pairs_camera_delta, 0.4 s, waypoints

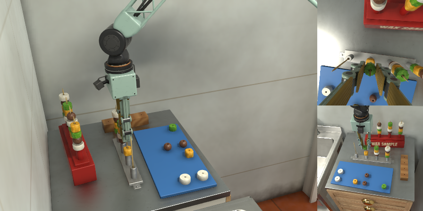R -115 95 1210, 4 88 47, -30 -43 85, 30. Camera 1689, -3 -88 -47

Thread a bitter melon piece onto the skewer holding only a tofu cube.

position x=+1 y=+34 z=+18 rotation rx=+0.0 ry=-0.8 rz=+0.4 grip=+11
